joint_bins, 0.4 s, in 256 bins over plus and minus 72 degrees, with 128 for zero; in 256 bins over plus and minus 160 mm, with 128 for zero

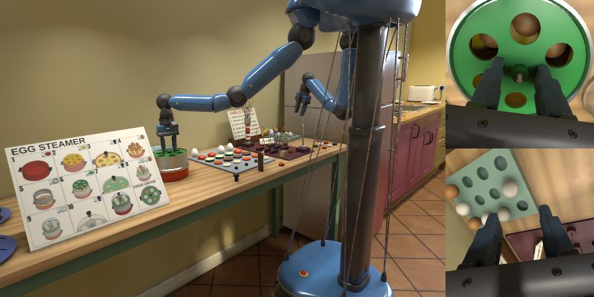R joints 8 -4 135 0 -115 -83, 418 -263 198, 29 -4 -96, -92 25 -29, 47. L joints 50 44 51 0 -95 -69, 467 675 127, 0 0 -100, 33 94 0, 40. Torso joints 809. Base. Camera -654 1272 446, 75 -61 -25, -64 -77 -5

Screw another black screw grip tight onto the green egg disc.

128 128 128 128 128 128 126 129 124 142 128 118 144 107 128 128 128 128
